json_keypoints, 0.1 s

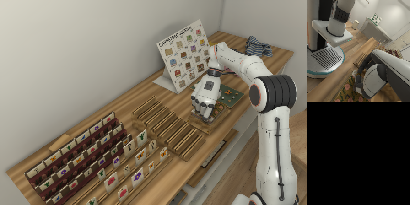R 449 -270 864, -1 0 -100, -21 98 0, 0, tips 24 51 154, 26 81 157, 9 64 89, -14 61 80, -31 60 72. Base. Camera 92 474 1634, 52 -56 -65, -75 -66 -3
{"arm": {"points": [450.1, -269.8, 984.0, 450.9, -279.7, 864.0, 446.6, -259.7, 864.0], "thumb": [24.2, 50.8, 153.9], "index": [25.6, 81.1, 157.0], "middle": [9.0, 63.8, 88.6], "ring": [-14.1, 60.6, 79.5], "little": [-31.0, 59.6, 72.3]}, "base": [0.0, 0.0, 0.000]}

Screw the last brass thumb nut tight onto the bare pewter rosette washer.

{"arm": {"points": [448.9, -270.8, 984.1, 451.1, -280.3, 864.1, 446.8, -260.8, 864.1], "thumb": [25.2, 53.8, 152.9], "index": [26.6, 77.1, 155.0], "middle": [9.1, 63.8, 88.5], "ring": [-14.3, 60.9, 79.0], "little": [-30.4, 59.5, 72.4]}, "base": [0.1, 0.0, 0.000]}
